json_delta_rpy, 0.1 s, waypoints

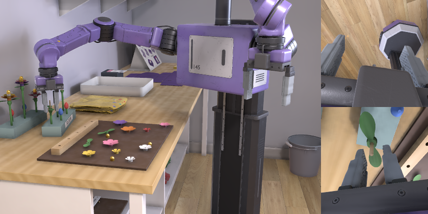R 580 -394 108, 0 0 -100, -91 40 0, 28. L 455 402 254, 0 0 -100, 0 -100 0, 94. Base. Camera 1353 845 484, -72 -64 -26, -67 74 0

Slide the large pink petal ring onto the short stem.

{"right": {"position": {"x": -0.2, "y": 0.1, "z": 0.0}}, "left": {"position": {"x": 0.0, "y": 0.2, "z": -0.1}}}
